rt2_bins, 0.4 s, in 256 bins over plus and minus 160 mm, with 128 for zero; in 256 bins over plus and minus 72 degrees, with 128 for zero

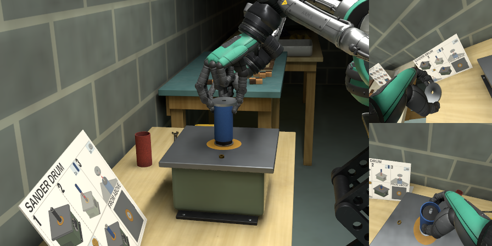R 454 8 273, 7 48 -88, 100 -9 3, 46, tips 15 17 125, 24 77 125, 6 78 126, -10 43 56, -22 42 51. L 397 333 386, -1 0 -100, -91 -42 1, 48, tips 15 -14 124, 24 -76 126, 6 -78 126, -10 -43 56, -22 -41 51. Base. Camera 237 1272 633, 24 -92 -30, -97 -24 -4

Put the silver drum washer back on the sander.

0 128 128 122 128 128 128 171 128 126 128 128 128 128 128 128 128 128 128 128 128 128 128 128 128 128 128 128 128 167 128 128 128 128 128 128 128 128 128 128 128 128 128 128 128 128 128 128
